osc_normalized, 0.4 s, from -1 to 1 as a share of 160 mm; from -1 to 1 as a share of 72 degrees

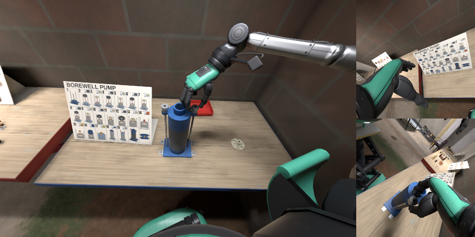R 409 -207 1036, -2 -1 -100, 4 100 -1, 29, tips 15 24 125, 24 69 126, 7 67 125, -10 40 63, -22 39 57. L 425 247 1210, 0 0 -100, -100 0 0, 96, tips 15 12 123, 21 -106 124, 4 -106 125, -13 -107 122, -28 -104 102. Base. Head -20 40. Camera 128 -30 1308, 64 -26 -72, -34 -94 4

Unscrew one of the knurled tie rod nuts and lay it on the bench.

[0.002, 0.004, -0.003, -0.004, 0.004, -0.604, 0.37, 0.000, 0.000, 0.000, 0.000, 0.000, 0.000, 0.001, 0.009, -0.003, 0.000, 0.000, 0.000, 0.000, 0.000, 0.000, 0.000, 0.000, 0.000, 0.000, 0.000, 0.000, -1.00, 0.000, 0.000, 0.000, 0.000, 0.000, 0.000, 0.000, 0.000, 0.000, 0.000, 0.000, 0.000, 0.000, 0.000, 0.000, 0.000, 0.000, 0.000, 0.000, 0.000]
